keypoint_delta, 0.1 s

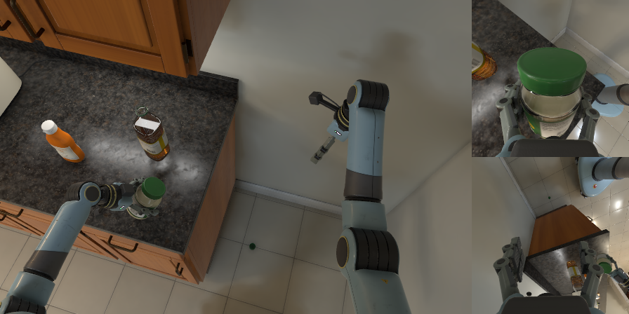R 235 818 468, -17 98 5, -59 -6 -80, 94. L -266 1033 403, 57 78 26, 41 1 -91, 83. Camera 2039, 0 88 47, 100 0 0

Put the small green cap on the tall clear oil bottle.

R501500500 L476510483519474536529474499
